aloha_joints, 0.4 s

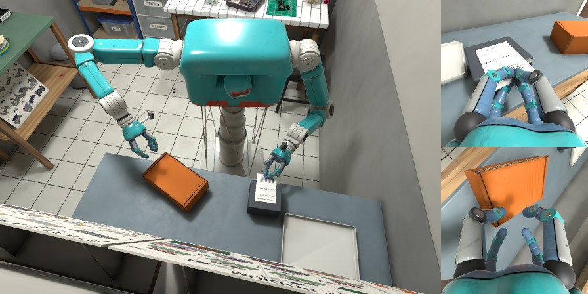R joints -1 97 -1 130 99 -40 36, 397 -328 933, 46 48 -74, 88 -12 47, 40, tips 0 -26 123, 26 0 123, 0 27 123, -27 0 123. L joints 5 30 -24 128 25 -39 140, 451 130 857, 77 -59 -25, -29 -67 68, 2, tips 0 7 124, 8 0 123, 0 -8 123, -7 0 124. Torso joints 377. Base. Camera 899 -29 1747, -54 -3 -84, -3 100 -2
[0.089, 0.519, -0.422, 2.242, 0.432, -0.678, 2.449, 0.01, 0.000, 0.007, 0.124, 0.008, 0.000, 0.123, 0.000, -0.008, 0.123, -0.007, 0.000, 0.124, -0.013, 1.701, -0.014, 2.274, 1.735, -0.703, 0.626, 0.32, 0.000, -0.026, 0.123, 0.026, 0.000, 0.123, 0.000, 0.027, 0.123, -0.027, 0.000, 0.123, 0.377, 0.000, 0.000, 0.000]

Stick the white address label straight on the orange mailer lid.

[0.117, 0.524, -0.409, 2.266, 0.447, -0.739, 2.479, 0.00, 0.000, 0.000, 0.121, 0.001, 0.000, 0.119, 0.000, -0.001, 0.119, 0.002, 0.000, 0.119, -0.014, 1.701, -0.014, 2.274, 1.735, -0.702, 0.626, 0.32, 0.000, -0.026, 0.123, 0.026, 0.000, 0.123, 0.000, 0.027, 0.123, -0.027, 0.000, 0.123, 0.377, 0.000, 0.000, -0.001]
